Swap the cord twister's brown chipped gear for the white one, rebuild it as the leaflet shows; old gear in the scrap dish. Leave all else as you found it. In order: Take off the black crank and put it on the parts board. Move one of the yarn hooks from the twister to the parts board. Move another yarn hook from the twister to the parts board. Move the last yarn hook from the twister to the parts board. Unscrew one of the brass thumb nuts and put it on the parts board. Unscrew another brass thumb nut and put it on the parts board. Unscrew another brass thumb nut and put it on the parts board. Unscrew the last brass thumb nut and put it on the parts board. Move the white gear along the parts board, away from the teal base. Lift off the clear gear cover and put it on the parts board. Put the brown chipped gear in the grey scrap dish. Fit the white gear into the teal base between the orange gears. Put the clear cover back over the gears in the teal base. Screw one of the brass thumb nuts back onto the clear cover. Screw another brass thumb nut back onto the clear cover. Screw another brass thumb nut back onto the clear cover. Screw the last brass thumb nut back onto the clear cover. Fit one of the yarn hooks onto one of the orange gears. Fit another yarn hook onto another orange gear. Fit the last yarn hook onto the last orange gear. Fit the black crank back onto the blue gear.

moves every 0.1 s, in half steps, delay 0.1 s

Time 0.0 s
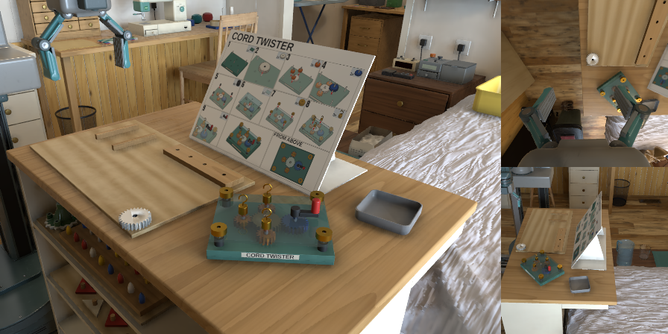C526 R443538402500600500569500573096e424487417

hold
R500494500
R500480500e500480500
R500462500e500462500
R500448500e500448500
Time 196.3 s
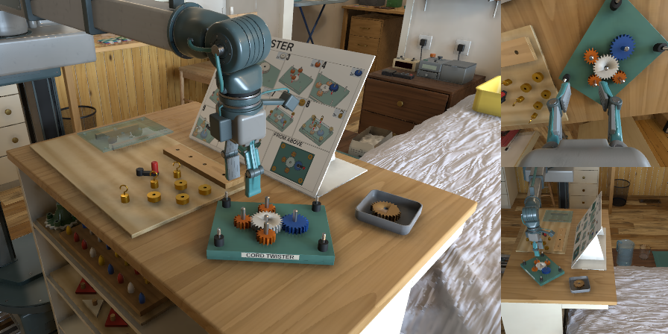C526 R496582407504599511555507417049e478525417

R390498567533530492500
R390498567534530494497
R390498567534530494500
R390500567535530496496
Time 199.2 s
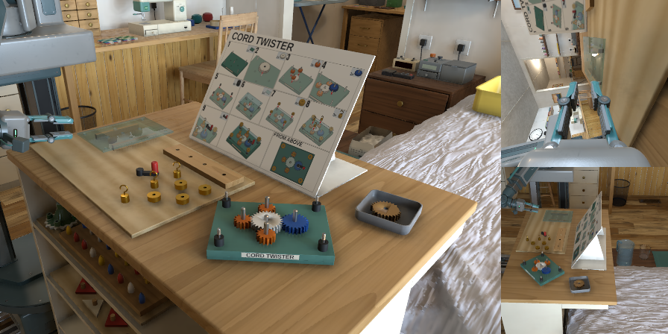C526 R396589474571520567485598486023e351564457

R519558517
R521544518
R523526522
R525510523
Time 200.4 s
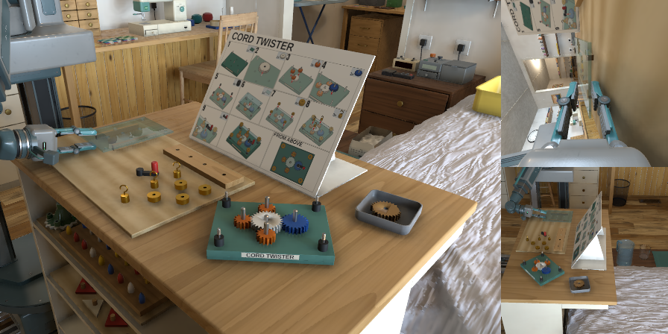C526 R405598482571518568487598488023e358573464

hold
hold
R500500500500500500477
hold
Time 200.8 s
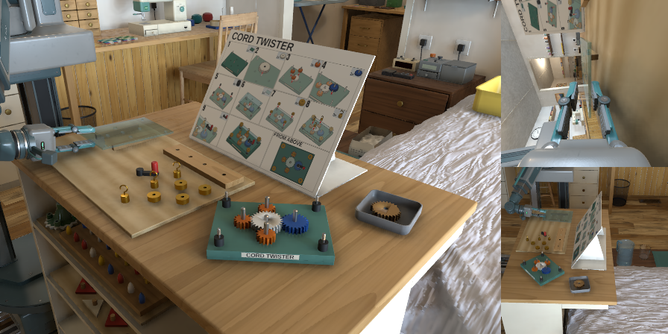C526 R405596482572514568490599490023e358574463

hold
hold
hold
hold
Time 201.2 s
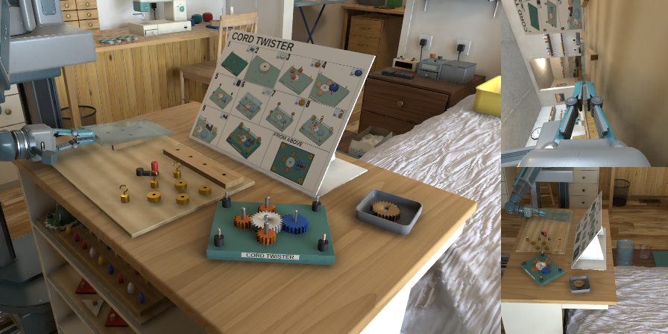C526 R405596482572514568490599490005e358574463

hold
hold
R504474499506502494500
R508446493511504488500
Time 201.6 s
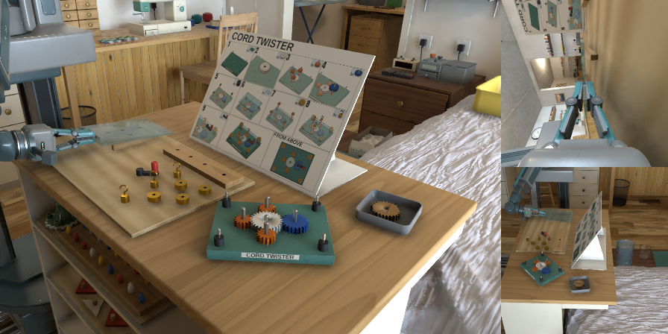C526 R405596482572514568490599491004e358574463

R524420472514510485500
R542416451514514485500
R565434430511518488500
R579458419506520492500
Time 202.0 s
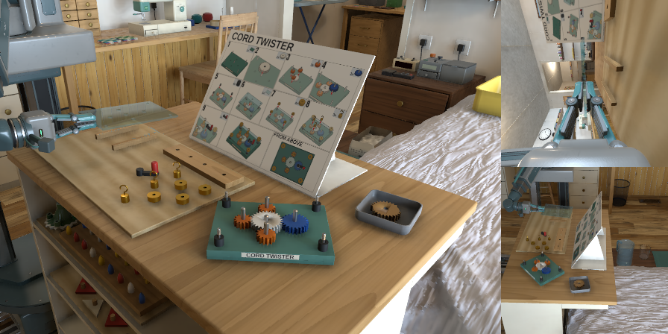C526 R410583477577504564497600498004e359569461

R589480411502522495500
R593492410503524497500
R594500407501526497500
R594500407502528499500
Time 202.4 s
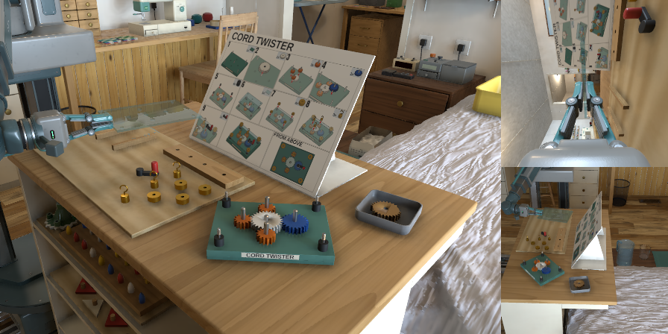C526 R426579461584501554500600500004e368567452

R594500405500530500500
R594502405502532499500
R592502406501532497500
R593502408499532498500
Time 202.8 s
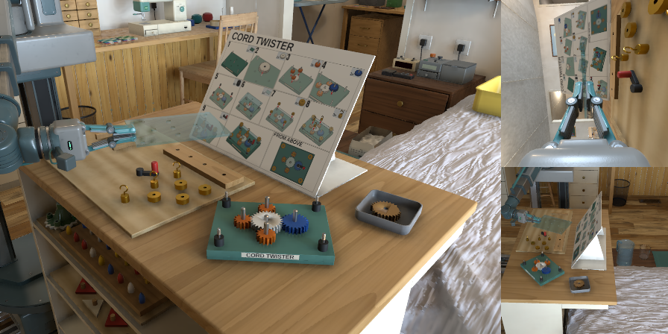C526 R442579445593501538499600500004e379568444

R593502408499532498500
R594502407500532500500
R594502405500530500500
R592500406500530500500
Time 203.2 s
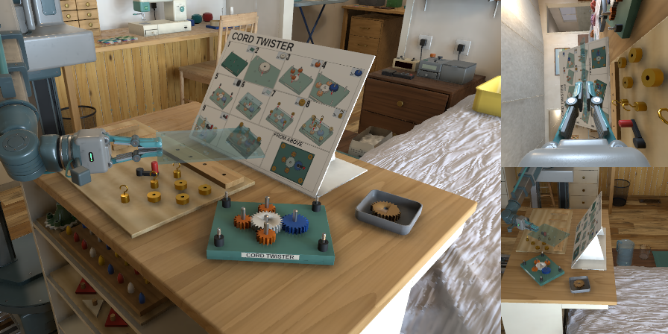C526 R459579428598501520499600500004e390569438

R592502406499528498500
R592502406499526498500
R591506409499522498500
R586514414500520500500
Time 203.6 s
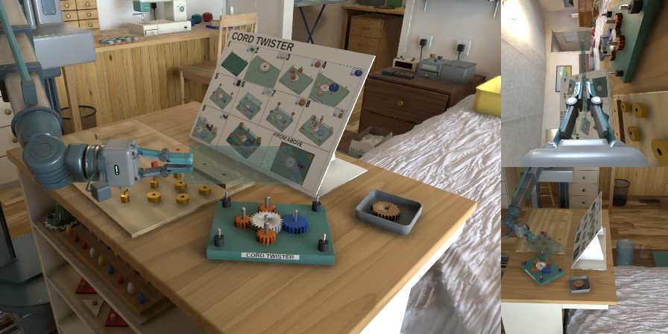C526 R476579412600500504500600500004e404570430

R562530436501514497500
R539544461
R515538482499504498500
hold
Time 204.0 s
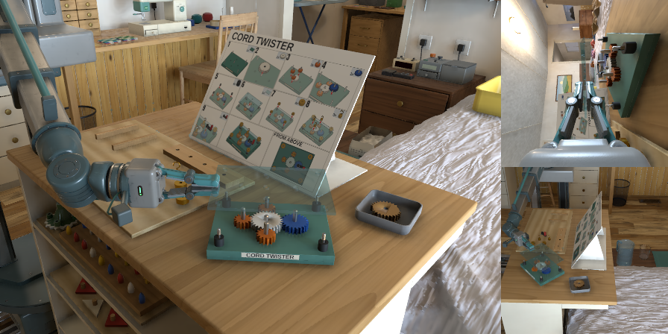C526 R486584401600499496501600500004e415574423

R499504498500502500500
R500500500
hold
R500502500499500498500
R500516500
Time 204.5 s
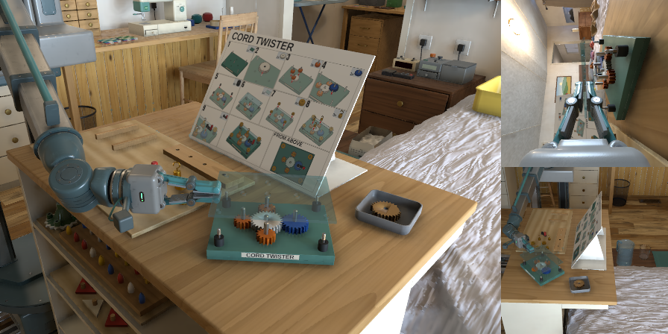C526 R486586401600500495500600500004e416576423

R500532500
R500536500
R501532502500500500500
R500522500501500504500
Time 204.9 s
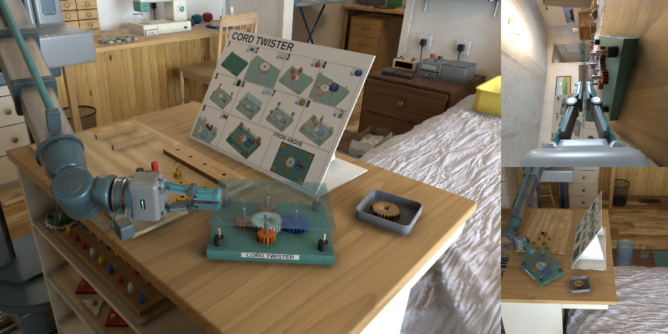C526 R486590401600499495501600500004e416580422

R500514500500500506500
R500510500501500508500
R500506500501500508500
R500504500
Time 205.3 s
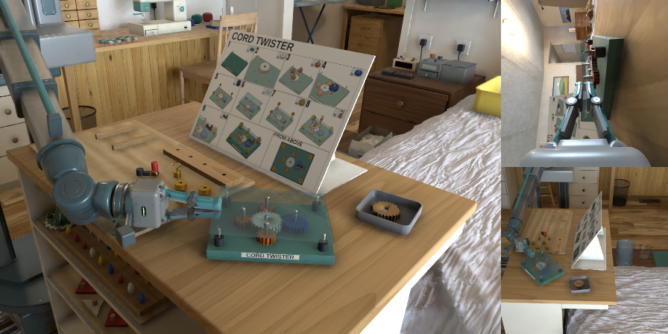C526 R486594401600503495497600500004e416581422

hold
R500500500500500500500
hold
hold
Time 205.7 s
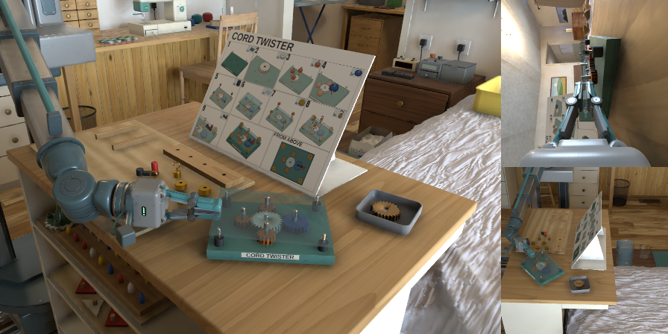C526 R486594401600505495495600500004e416581422

R500500500501500502510
hold
hold
hold
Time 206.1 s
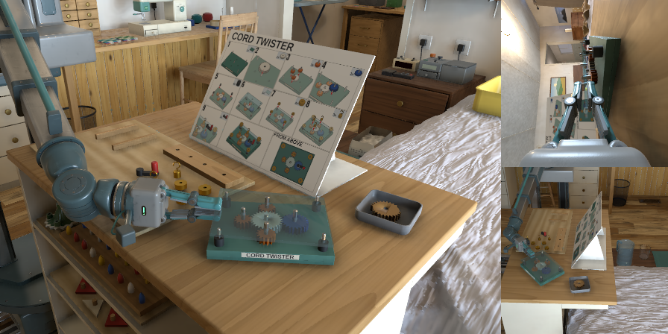C526 R486594401600506495494600501013e417580422

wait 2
R500506500499500503500
R500510500500500506500
R500512500500500506500
R498508501
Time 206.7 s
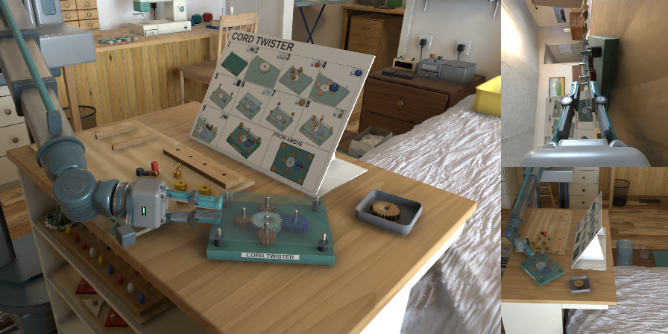C526 R486595401600508495492600500016e417580422

R494504502
R487500500501500502500
R475500502
R466496501
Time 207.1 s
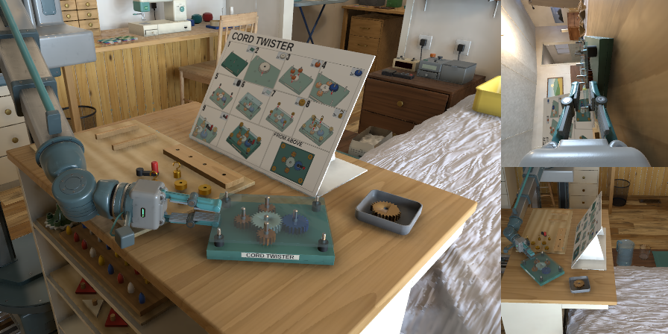C526 R485596401599510495490600501016e416580423

R460484501499500503500
R463466503498498507505
R472438506488494515500
R482420509475490519507
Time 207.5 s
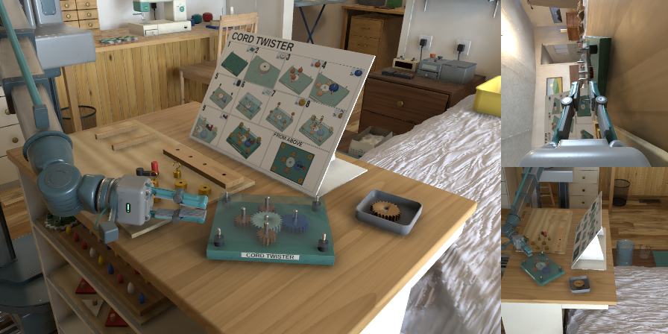C526 R479593401599512495488599500016e410577423

R492430513453480523500
R498456518435472525500
R501478521424464525500
R502490523423460521500
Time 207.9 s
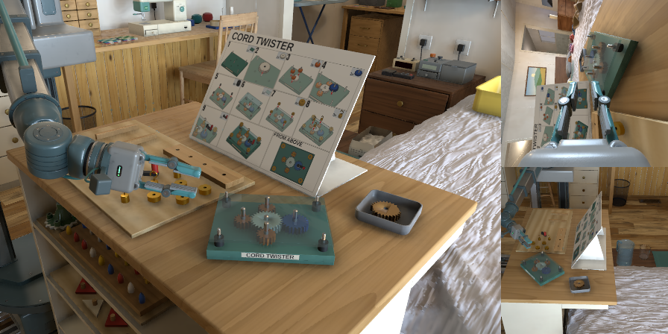C526 R477582404597525501476594474023e409560423

R502494523422458519500
R504500524423454517503
R504502524425452516500
R504504524427450515505
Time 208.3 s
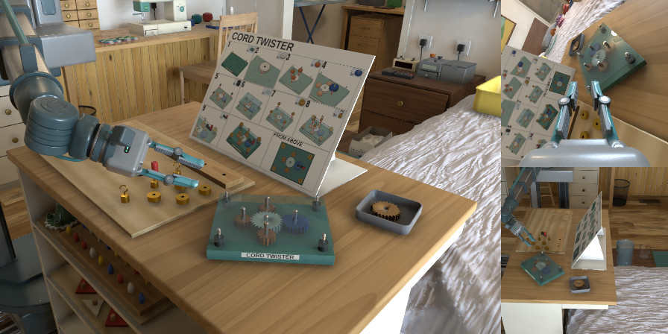C526 R477580408591539510479566428023e412552422

R504504522427448515500
R504506522429446515500
R504508522431442514500
R504508522433440513500
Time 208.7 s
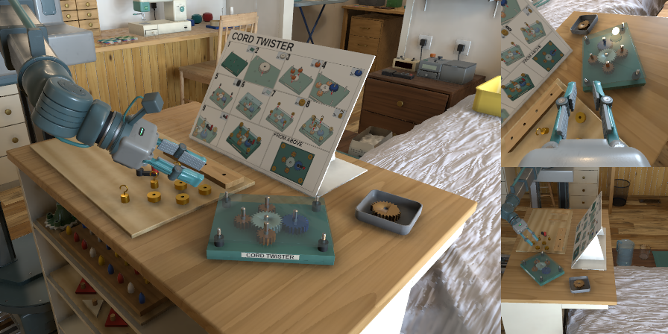C526 R478581412583554516502526403028e417546423

R504508522435438514500
R502508523437436514503
R501506521439434513500
R502508523441432512504
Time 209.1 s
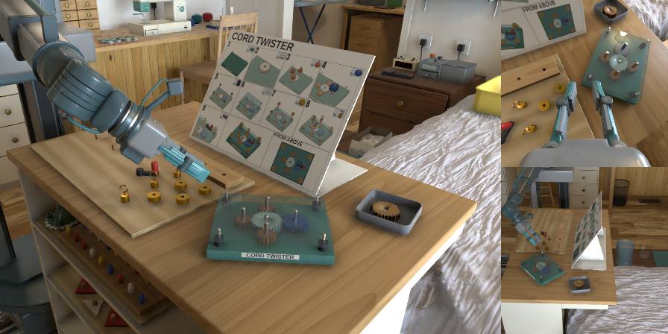C526 R479583416570568520538488408028e423540424

R504508522443430514500
R504508522446428515500
R503506520450426514500
R501508521452424515500
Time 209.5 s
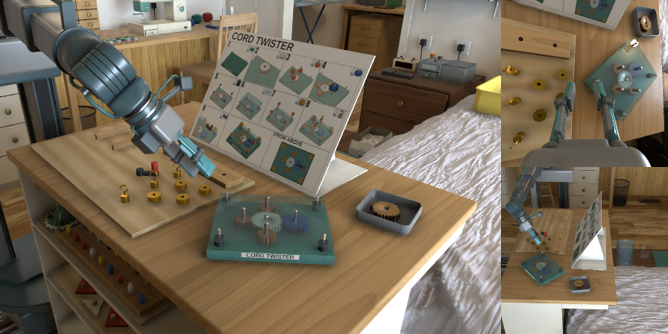C526 R479584420555581520573465442032e431535427

R502508523455424516500
R504508522455422518503
R504506522460420518500
R503506520462420520504
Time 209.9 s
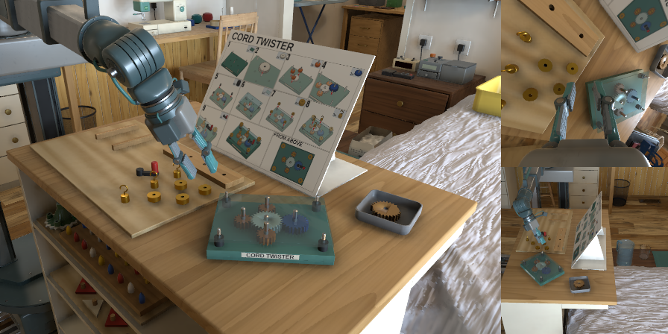C526 R479586424538591517593463493032e440531432

R501506521465418521500
R501508521468418522500
R501508521470418523500
R503506520475420524500
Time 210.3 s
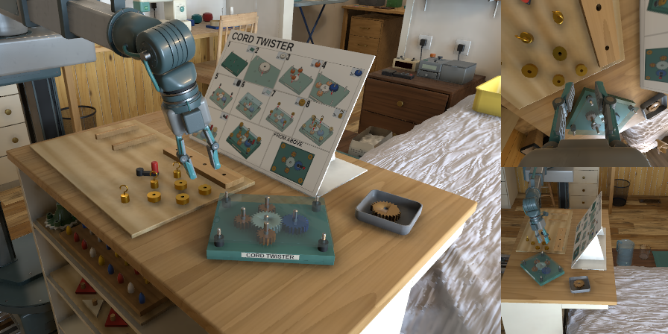C526 R480587427519598510586479547036e450529438

R502504518480432522500
R503502514486446520500
R501502508492468513500
hold
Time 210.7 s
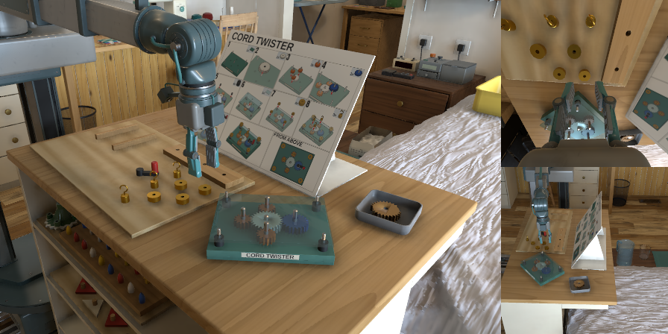C526 R480588431503600501559497581036e459529445

hold
hold
R500514500500488500500
R500530500499478498500
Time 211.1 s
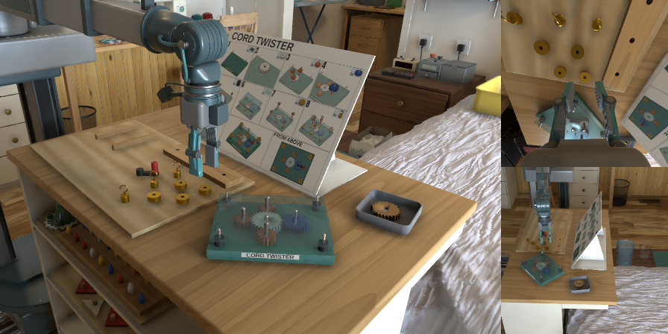C526 R480588431499600500554500584036e460529446

R500546500499478498500
R500556500
R500550500
R500538500500498500500
